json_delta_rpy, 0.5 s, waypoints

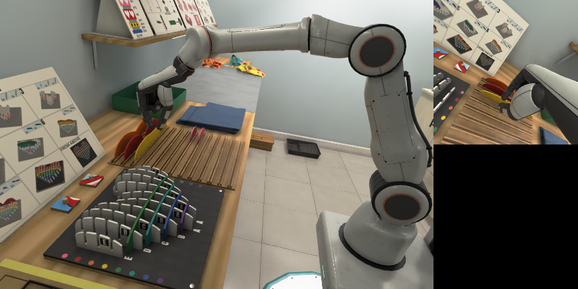R 755 -79 946, -2 0 -100, 100 -2 -2, 0, tips 21 51 177, 23 81 178, 9 62 105, -14 57 94, -30 56 85. Base. Camera 407 641 1302, 17 -87 -46, -96 -25 12

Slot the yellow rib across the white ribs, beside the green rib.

{"arm": {"position": {"x": 41.2, "y": -93.5, "z": -21.0}, "rotation": {"roll": 0.2, "pitch": -5.6, "yaw": -0.1}, "thumb": {"thumb_x": -0.2, "thumb_y": -0.6, "thumb_z": 0.5}, "index": {"index_x": -0.7, "index_y": -0.5, "index_z": -0.1}, "middle": {"middle_x": -0.3, "middle_y": 0.1, "middle_z": -1.0}, "ring": {"ring_x": 0.0, "ring_y": 0.0, "ring_z": -0.1}, "little": {"little_x": 0.4, "little_y": 0.1, "little_z": -0.7}}, "base": {"forward": 0.0, "left": 0.1, "turn_left": 0.0}}
